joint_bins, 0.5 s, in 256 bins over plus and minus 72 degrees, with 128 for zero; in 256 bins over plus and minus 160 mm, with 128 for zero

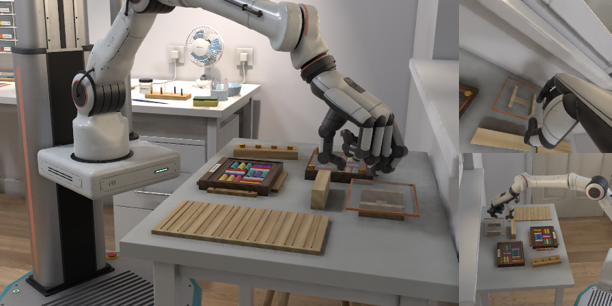R joints 0 37 68 1 47 -35, 831 59 72, -1 -1 -100, 96 27 -2, 26, tips 23 34 155, 23 100 156, 9 62 105, -14 57 94, -30 56 85. Torso joints 313. Base. Camera 1339 -787 377, -68 68 -27, 71 71 1

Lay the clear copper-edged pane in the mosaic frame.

130 152 90 134 152 94 49 128 128 128 128 128 128 128 128 128 128 128 128 128 128 128 128 128 128 128
